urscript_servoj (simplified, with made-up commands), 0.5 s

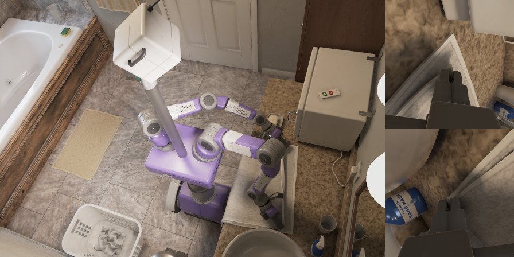R joints 103 43 -16 129 -3 -57 114, -209 -564 899, -41 -64 -65, 35 55 -76, 4. L joints -38 109 46 49 -33 23 24, 234 -494 899, -25 -72 -65, -40 -53 75, 5. Torso joints 330. Camera -624 -575 2567, 42 32 -85, 34 -92 -18
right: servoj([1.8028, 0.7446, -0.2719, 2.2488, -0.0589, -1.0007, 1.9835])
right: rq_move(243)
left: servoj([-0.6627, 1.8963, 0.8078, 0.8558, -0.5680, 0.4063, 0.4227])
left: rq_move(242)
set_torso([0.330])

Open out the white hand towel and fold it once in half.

right: servoj([1.7833, 0.7585, -0.2664, 2.2078, -0.0129, -0.9842, 1.9724])
right: rq_move(189)
left: servoj([-0.7156, 1.8329, 0.6647, 0.9390, -0.5422, 0.2394, 0.6225])
left: rq_move(191)
